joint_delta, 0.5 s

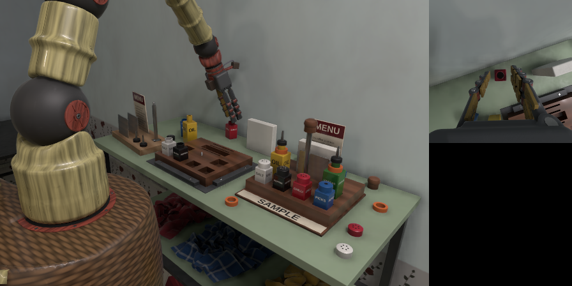R joints -9 25 31 74 -24 35 -123, 769 53 99, 33 -19 -92, -49 -87 0, 52. Torso joints 213. Base. Camera -282 -547 460, 78 50 -37, 54 -84 1

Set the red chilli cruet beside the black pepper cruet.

R500509511501489475511500
